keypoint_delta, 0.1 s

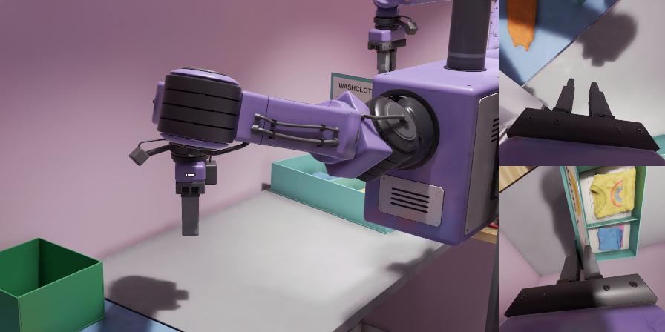R 361 300 1839, 6 100 4, -75 7 -65, 13. L -95 462 1173, 0 100 0, -9 0 100, 29. Base. Camera 625, 1 29 96, 100 -2 0

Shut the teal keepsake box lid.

R492500494504500503504501503 L500500500 B500500500
